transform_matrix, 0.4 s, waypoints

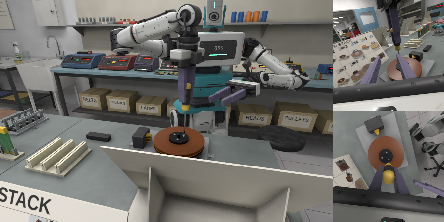R 450 -268 234, 0 -1 -100, -57 82 -1, 29. L 451 -141 210, 35 -92 -16, -94 -34 -9, 52. Base. Camera 1046 -474 463, -89 20 -41, 22 97 -1
right matrix: -0.825 -0.565 0.003 0.450 -0.565 0.825 -0.009 -0.268 0.003 -0.009 -1.000 0.234; gripper: 0.029
left matrix: -0.033 -0.935 0.353 0.451 -0.183 -0.341 -0.922 -0.141 0.983 -0.095 -0.160 0.210; gripper: 0.052
base: 0.000 0.000 0.000

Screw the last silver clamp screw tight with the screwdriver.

right matrix: -0.008 -1.000 0.015 0.448 -1.000 0.008 -0.004 -0.268 0.004 -0.015 -1.000 0.232; gripper: 0.019
left matrix: -0.034 -0.935 0.353 0.451 -0.180 -0.341 -0.923 -0.141 0.983 -0.095 -0.157 0.210
